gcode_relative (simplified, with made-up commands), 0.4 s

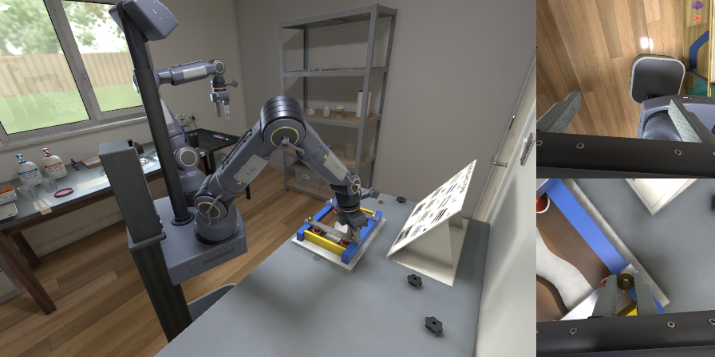R 457 -419 89, 25 -7 -97, -29 -96 0, 20. L 311 319 414, 0 0 -100, 0 -100 0, 110. Base. Camera -112 -847 653, 44 78 -44, 85 -52 -6

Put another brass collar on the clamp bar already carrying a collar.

T1 G91 G1 X-0.2 Y-0.7 Z-4.8 A0.2 B-0.3 C0.0 S34.5
